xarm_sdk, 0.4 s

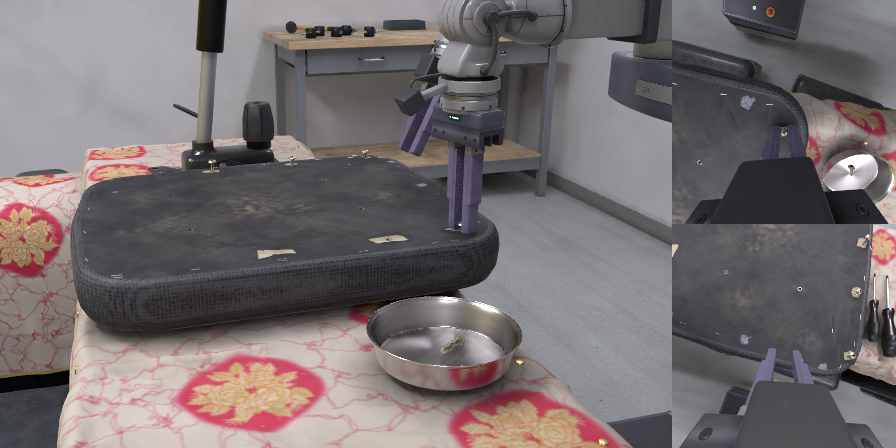R 596 -54 112, 46 10 -88, 21 -98 0, 22. L 638 228 84, 0 0 -100, -31 95 0, 12. Camera 1019 1029 378, -25 -91 -32, -96 27 -1
right.set_servo_cartesian([596.2, -54.3, 112.2, -180.0, -28.1, 12.1])
right.set_gripper_position(238)
left.set_servo_cartesian([637.9, 227.9, 83.9, 179.9, 0.1, -162.2])
left.set_gripper_position(124)

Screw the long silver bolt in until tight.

right.set_servo_cartesian([596.0, -54.3, 112.2, -180.0, -28.1, 12.1])
left.set_servo_cartesian([637.4, 227.7, 84.0, 180.0, 0.0, -155.0])
left.set_gripper_position(283)
